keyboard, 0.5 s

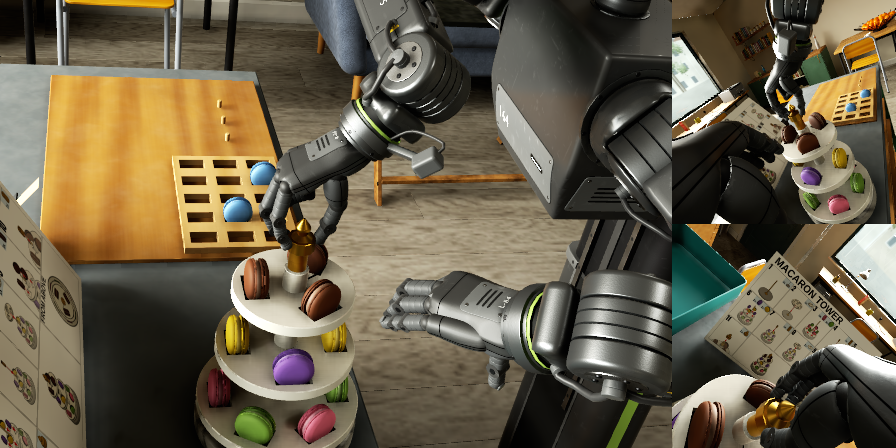R 42 532 739, -1 100 0, -98 -1 -19, 21, tips 11 21 104, 21 56 105, 5 55 105, -9 35 47, -18 35 43. L 174 506 574, -4 93 36, 78 25 -57, 81, tips 13 10 103, 18 -89 104, 3 -90 105, -11 -90 102, -24 -88 86. Base. Camera 804, 8 57 82, 99 -14 0

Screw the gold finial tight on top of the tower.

R> d1 f1 q28 l1 z5 thumb -3 -18 5 index 1 11 2 middle 0 10 3 ring 0 -1 0
